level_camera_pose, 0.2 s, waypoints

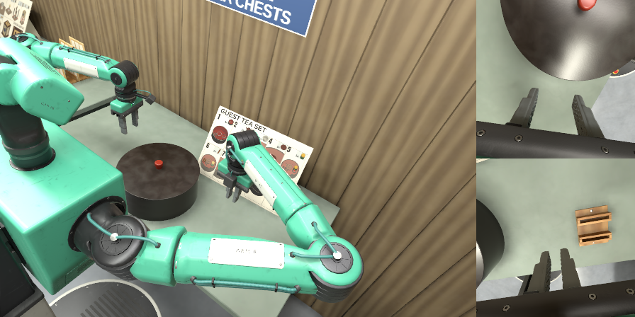R 87 700 622, -1 100 1, 82 1 -58, 15. L -297 693 901, 0 100 0, -42 0 -91, 49. Base. Camera 929, 10 66 75, 99 -15 0
R522675405499600501582501442015 L426673475500600500458500409049 B500500500

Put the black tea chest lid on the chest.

L425674476499600500458500409049
